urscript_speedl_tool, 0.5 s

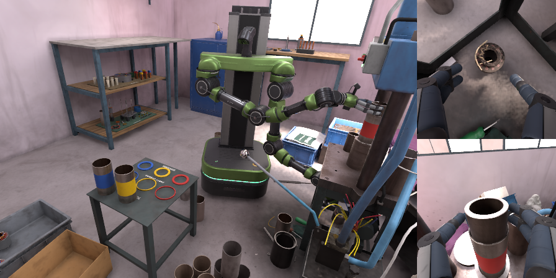R 778 328 1030, 86 10 -50, -50 0 -87, 76, tips 0 -47 146, 12 46 146, -12 46 146. L 809 1007 1114, 48 87 13, 26 0 -97, 84, tips 0 51 145, 12 -50 147, -12 -50 147. Base. Camera 1119, 2 45 89, 100 -4 0

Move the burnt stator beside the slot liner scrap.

speedl(in_tool([0.000, 0.000, 0.000, 0.00, 0.00, 0.00]), a=5) # right
rq_move(102) # right
set_thumb([0.000, 0.000, 0.000]) # right
set_index([0.000, 0.000, 0.000]) # right
set_middle([0.000, 0.000, 0.000]) # right
speedl(in_tool([0.013, 0.011, 0.116, 0.00, 0.00, 0.00]), a=5) # left
rq_move(83) # left
set_thumb([0.000, 0.000, 0.000]) # left
set_index([0.000, 0.000, 0.000]) # left
set_middle([0.000, 0.000, 0.000]) # left
set_base([0.000, 0.000, 0.000])
